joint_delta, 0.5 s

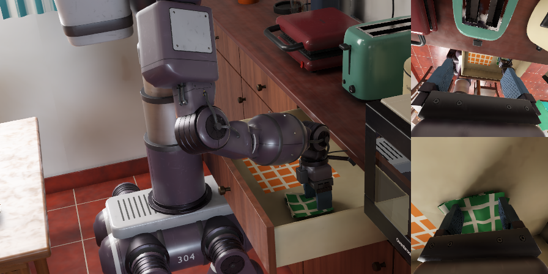R joints -7 32 -26 92 19 -74 24, 332 -345 719, 1 -13 -99, 0 -99 13, 69. L joints 88 24 -75 86 -90 88 -101, 545 -76 1181, 0 0 -100, 0 -100 0, 94. Torso joints 362. Camera -241 -1704 1670, 19 87 -45, 96 -26 -10

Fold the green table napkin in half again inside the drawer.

R497505515485555533466499 L500500500499500500500500
